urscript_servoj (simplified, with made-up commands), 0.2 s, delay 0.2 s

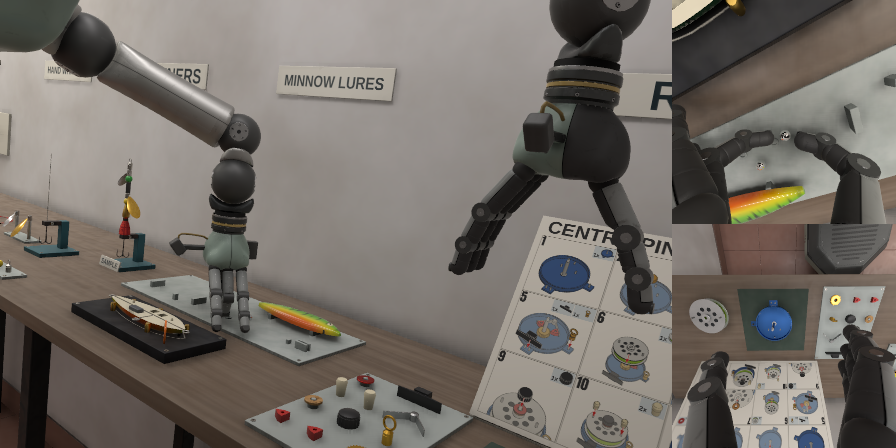R joints -16 107 3 122 -70 7 36, 375 -454 238, 0 0 -100, 0 100 0, 126, tips 0 -75 145, 23 74 147, 0 74 147, -23 74 147. L joints 70 18 -99 66 -68 -11 13, 562 121 11, -1 0 -100, 56 83 0, 20, tips 0 20 129, 23 -102 129, 0 -18 130, -23 -101 131. Torso joints 818. Base. Camera -149 -572 324, 83 55 -13, 56 -82 13
right: servoj([-0.2814, 1.8683, 0.0527, 2.1359, -1.2155, 0.1152, 0.6360])
right: rq_move(0)
right: set_thumb([0.000, -0.075, 0.145])
right: set_index([0.023, 0.074, 0.147])
right: set_middle([0.000, 0.074, 0.147])
right: set_ring([-0.023, 0.074, 0.147])
left: servoj([1.2206, 0.3228, -1.7335, 1.1560, -1.1851, -0.1910, 0.2267])
left: rq_move(214)
left: set_thumb([0.000, 0.020, 0.129])
left: set_index([0.023, -0.102, 0.129])
left: set_middle([0.000, -0.018, 0.130])
left: set_ring([-0.023, -0.101, 0.131])
set_torso([0.818])
set_base([0.000, 0.000, 0.0000])

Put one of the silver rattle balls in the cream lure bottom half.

left: servoj([1.2135, 0.3191, -1.7369, 1.1453, -1.1747, -0.1924, 0.2185])
left: rq_move(225)
left: set_thumb([0.000, 0.016, 0.129])
left: set_index([0.023, -0.103, 0.129])
left: set_middle([0.000, -0.015, 0.130])
left: set_ring([-0.023, -0.103, 0.129])
set_base([0.000, 0.000, -0.0001])
